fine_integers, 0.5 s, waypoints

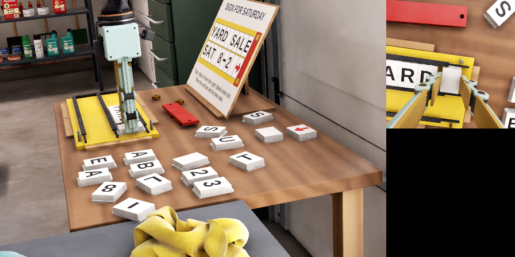R 751 73 41, 0 0 -100, 0 -100 0, 43. Camera 587 -1341 456, 21 93 -30, 96 -25 -9
75061,7309,4127,31382,43,8,4346

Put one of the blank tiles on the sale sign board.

75056,7275,4040,31382,59,8,5846
